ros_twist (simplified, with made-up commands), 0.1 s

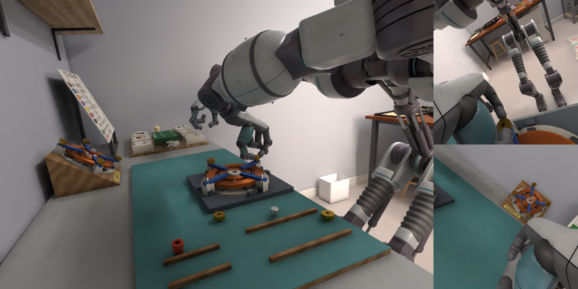R 641 -386 122, 0 1 -100, 99 16 0, 17, tips 24 32 133, 26 85 135, 9 55 92. L 583 -39 68, 0 0 -100, 95 31 0, 8, tips 26 -38 133, 27 -77 135, 9 -54 80. Base. Camera 923 626 313, -30 -92 -25, -94 33 -9

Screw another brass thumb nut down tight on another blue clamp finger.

right_twist: {linear: {x: 0.000, y: 0.000, z: 0.000}, angular: {x: 0.00, y: 0.00, z: 0.00}}
right_gripper: {position: 0.017}
right_thumb: {thumb_x: 0.000, thumb_y: 0.000, thumb_z: 0.000}
right_index: {index_x: 0.000, index_y: 0.000, index_z: 0.000}
right_middle: {middle_x: 0.000, middle_y: 0.000, middle_z: 0.000}
left_twist: {linear: {x: -0.010, y: 0.004, z: 0.002}, angular: {x: -0.03, y: 0.01, z: -0.98}}
left_gripper: {position: 0.000}
left_thumb: {thumb_x: 0.000, thumb_y: 0.000, thumb_z: 0.000}
left_index: {index_x: 0.000, index_y: 0.000, index_z: 0.000}
left_middle: {middle_x: 0.000, middle_y: 0.000, middle_z: 0.000}
cmd_vel: {linear: {x: 0.000, y: 0.000}, angular: {z: 0.00}}
